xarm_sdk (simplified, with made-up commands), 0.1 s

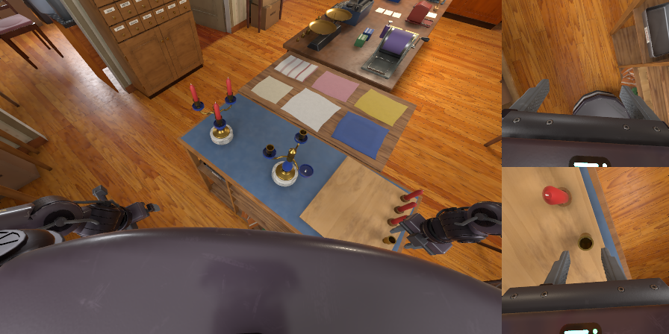R 247 -515 862, -1 -1 -100, -81 -58 1, 48. L 233 393 924, 25 18 -95, 57 -82 -1, 110. Base. Camera 117 5 1537, 48 4 -87, 8 -100 0
right.set_servo_cartesian([247.4, -515.1, 862.5, 179.5, -0.2, -54.3])
right.set_gripper_position(368)
left.set_servo_cartesian([233.1, 392.6, 923.5, -179.7, -18.0, 35.0])
left.set_gripper_position(850)
base.move(0.0, 0.0, 0.0)

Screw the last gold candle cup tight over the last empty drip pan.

right.set_servo_cartesian([246.5, -517.7, 845.7, 179.8, 0.3, -48.8])
left.set_servo_cartesian([233.0, 392.6, 923.5, -179.7, -18.0, 35.0])
base.move(0.1, 0.0, 0.0)
